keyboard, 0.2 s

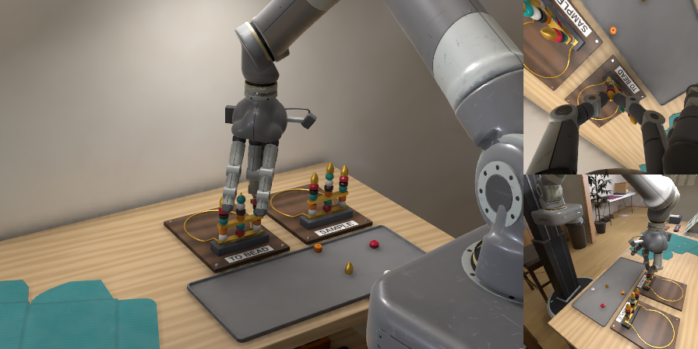R 13 646 1348, 0 100 0, -20 0 -98, 8, tips 0 -17 176, 30 123 158, 0 15 178, -30 124 158. Camera 782, 1 42 91, 100 -3 0

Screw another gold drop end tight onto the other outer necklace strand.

> e5 x8 thumb 0 1 0 index 0 -3 2 ring 0 -4 4
